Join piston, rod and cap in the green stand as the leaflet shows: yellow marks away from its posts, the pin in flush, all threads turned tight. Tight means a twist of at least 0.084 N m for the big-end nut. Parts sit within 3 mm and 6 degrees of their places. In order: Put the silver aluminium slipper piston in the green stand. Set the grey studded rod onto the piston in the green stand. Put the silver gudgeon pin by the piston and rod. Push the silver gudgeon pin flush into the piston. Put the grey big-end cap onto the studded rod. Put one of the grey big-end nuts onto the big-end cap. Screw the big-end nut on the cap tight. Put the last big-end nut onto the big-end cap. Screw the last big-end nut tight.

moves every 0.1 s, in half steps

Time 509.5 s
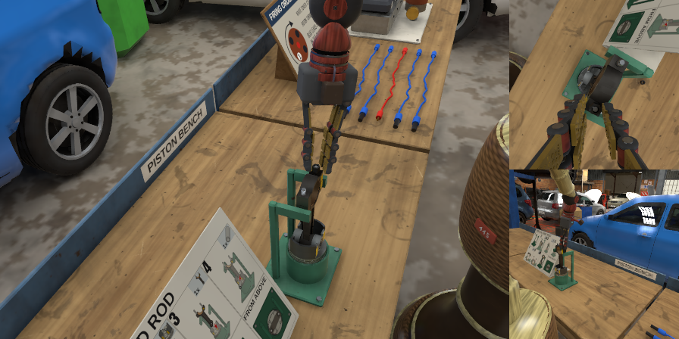C540 R521631414492598482402488482019e611499429

R502498501501484503500
hold
hold
R503496499500500500494
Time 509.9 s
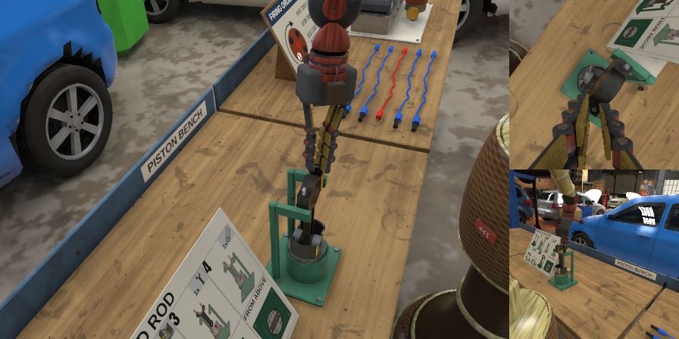C540 R521631414492598482404488475013e611499429

hold
hold
hold
R504498502496544494500
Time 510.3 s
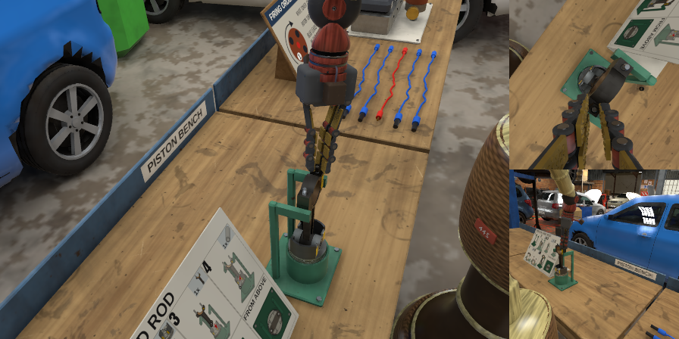C540 R521631414493598482404488475012e611499429

R504498502492588485500
R506498501491606482500
R507498499492606480500
R507496499490604479500
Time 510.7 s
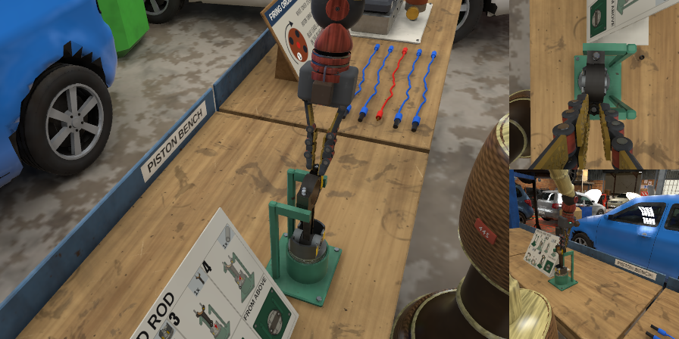C540 R522631414491598482407498536012e612499429

R505496498490604479500
R505496498490606479500
R504496497490606479500
R504496497487606480500
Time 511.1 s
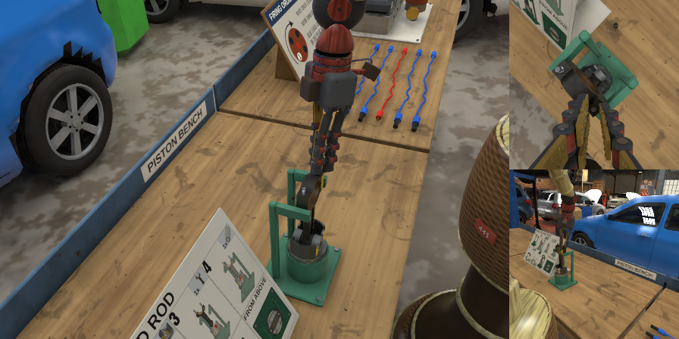C540 R522631413491598483461513591012e612498428

R504496497487606480500
R502498496489604481500
R502498496490604479500
R502498496489606481500
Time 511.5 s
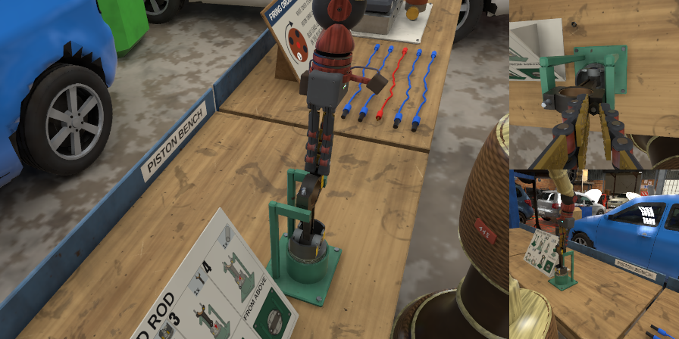C540 R522631412492598483548519586013e611498428

R499498497489606481500
R499498497489606481500
R498498499489606481500
R498498499489606481500
